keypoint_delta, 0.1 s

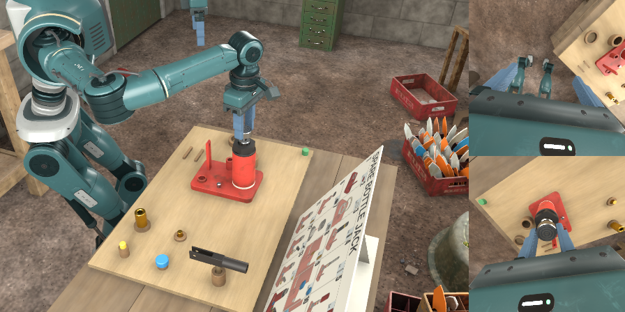R 25 633 926, 0 100 0, -54 0 -84, 37. L -104 542 1285, 0 100 0, 17 0 -99, 110. Base. Camera 828, 0 61 79, 100 0 0

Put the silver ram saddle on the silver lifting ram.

R500509500492499489508499514 L500500500 B500500500
